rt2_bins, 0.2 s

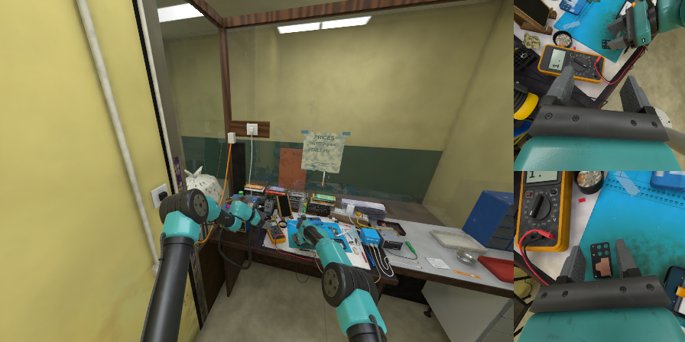R 893 157 42, 51 56 -65, 74 -67 1, 49. L 797 328 164, 55 -61 -57, -75 -67 -1, 76. Camera 54 39 780, 84 39 -37, 42 -91 0

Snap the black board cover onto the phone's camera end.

0 128 129 124 128 128 128 121 128 129 128 128 128 128 49
